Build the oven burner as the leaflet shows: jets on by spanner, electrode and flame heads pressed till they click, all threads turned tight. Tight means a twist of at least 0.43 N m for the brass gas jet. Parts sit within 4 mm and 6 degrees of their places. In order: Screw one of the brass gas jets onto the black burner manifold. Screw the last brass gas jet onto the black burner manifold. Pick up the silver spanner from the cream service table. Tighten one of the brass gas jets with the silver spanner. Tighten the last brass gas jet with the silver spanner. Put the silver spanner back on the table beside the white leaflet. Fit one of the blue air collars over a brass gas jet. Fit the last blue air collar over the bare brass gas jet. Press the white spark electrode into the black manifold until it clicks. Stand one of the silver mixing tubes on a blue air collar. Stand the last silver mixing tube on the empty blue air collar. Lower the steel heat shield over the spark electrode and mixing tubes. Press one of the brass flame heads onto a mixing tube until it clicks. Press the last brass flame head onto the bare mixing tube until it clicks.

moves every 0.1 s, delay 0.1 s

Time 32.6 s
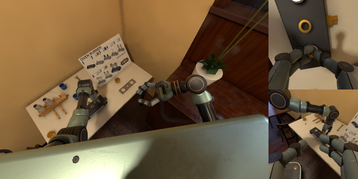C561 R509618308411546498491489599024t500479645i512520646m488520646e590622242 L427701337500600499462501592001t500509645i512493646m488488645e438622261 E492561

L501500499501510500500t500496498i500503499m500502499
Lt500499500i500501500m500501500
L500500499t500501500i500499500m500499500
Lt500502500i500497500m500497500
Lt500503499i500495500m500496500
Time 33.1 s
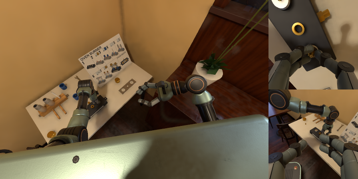C561 R509618308411546498491489599024t500479645i512520646m488520646e590622242 L427701337500600500470500596003t500511645i512493646m488488646e439623260 E492561

Lt500506499i500491500m500494500
Lt500505500i500490501m500493501
Li500491501m500493501
L500499498500489500500i500493501m500494501
L499500498500467500500t500501501i500495501m500498501
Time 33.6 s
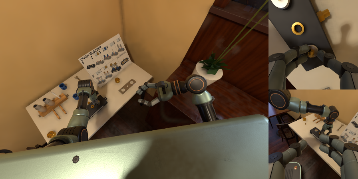C561 R509618308411546498491489599024t500479645i512520646m488520646e590622242 L427701337500600500469500595018t500516645i512483646m488479646e438623260 E492561

L499500498500449500500i500498501m500503500
L498499499500442500500i500502500m500506500
L499498498500441500500i500503500m500505500
L499498498500441500500i500503500
L500499497500440500500
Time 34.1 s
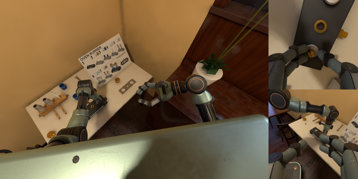C561 R509618308411546498491489599024t500479645i512520646m488520646e590622242 L426701336500600500406500535018t500517646i512482647m488482647e438623260 E492561

L500499498501441501500
L500500498500441501500
L500499498500441500500
L499499498500451500500i500501500
L499499499501474500500
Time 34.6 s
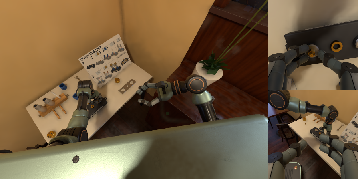C561 R509618308411546498491489599024t500479645i512520646m488520646e590622242 L427701335500600499423499437017t500517646i512483647m488483647e438623259 E492561

hold
L500500499500499500500
hold
hold
Lt500494500m500505500
hold
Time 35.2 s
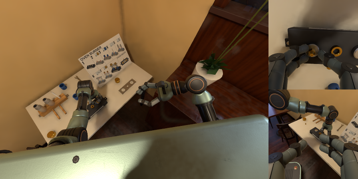C561 R509618308411546498491489599024t500479645i512520646m488520646e590622242 L427701335500600500433500426017t500517646i512483647m488483647e438623259 E492561

Lt500494500m500505500
Lt500494500m500500499
Lt500497498i500502499m500503498
Lt500494497i500505499m500506498
Li500506498
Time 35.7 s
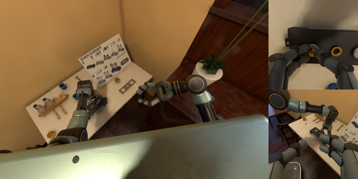C561 R509618308411546498491489599024t500479645i512520646m488520646e590622242 L427701336500600500432500426010t500511646i512483647m488485646e438623259 E492561

hold
hold
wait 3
L499500499500510500500
L499500500500531500500
L499500500500548500500
